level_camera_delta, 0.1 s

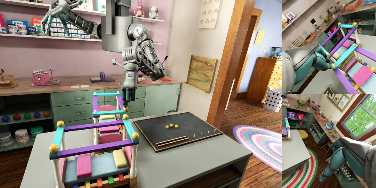R -448 -10 867, 0 100 0, -56 0 -83, 96, tips 15 -12 123, 21 106 124, 4 106 125, -13 107 122. L -48 257 584, 0 100 0, -2 0 100, 0, tips 14 -42 124, 16 -52 126, 6 -44 68, -10 -41 60. Base. Camera 507, 2 34 94, 100 -6 0

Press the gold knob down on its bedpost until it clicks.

R500500500 L500499500500500500501t502490496i502510496m500500499r500499499 B500500500
